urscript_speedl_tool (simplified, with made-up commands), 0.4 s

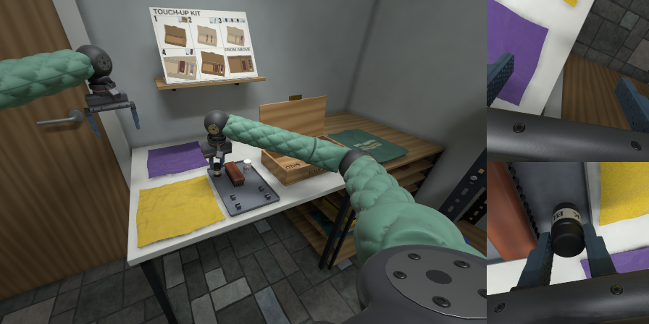R -111 459 687, -9 98 18, -90 0 -43, 32. L -431 274 634, 0 100 0, -82 0 -57, 110. Base. Head -35 32. Camera 520, 0 54 84, 100 0 0

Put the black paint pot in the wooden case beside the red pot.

right: speedl(in_tool([-0.033, -0.009, -0.169, 0.00, 0.00, 0.00]), a=5)
right: rq_move(193)
left: speedl(in_tool([0.000, 0.001, 0.000, 0.00, 0.00, 0.00]), a=5)
left: rq_move(0)
set_base([0.000, 0.000, 0.000])
set_head([0.00, 0.00])
